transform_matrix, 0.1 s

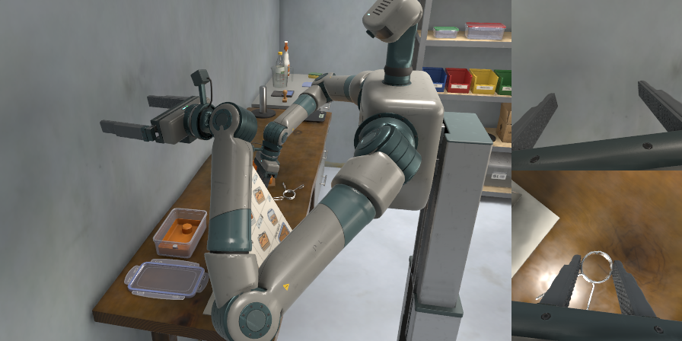R 479 -281 68, 25 15 -96, 50 -87 0, 50. L 604 305 593, 95 -31 -8, -30 -95 9, 128. Base. Camera 142 1137 907, 21 -87 -44, -97 -22 -2
right matrix: 0.827 0.501 0.255 0.479 0.477 -0.866 0.151 -0.281 0.296 -0.004 -0.955 0.068; gripper: 0.050
left matrix: 0.103 -0.300 0.948 0.604 0.066 -0.949 -0.308 0.305 0.993 0.094 -0.078 0.593; gripper: 0.128
base: 0.000 0.000 0.000

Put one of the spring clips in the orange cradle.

right matrix: 0.909 0.309 0.280 0.517 0.295 -0.951 0.095 -0.321 0.296 -0.004 -0.955 0.106; gripper: 0.040
left matrix: 0.102 -0.300 0.948 0.605 0.066 -0.949 -0.307 0.305 0.993 0.094 -0.077 0.593
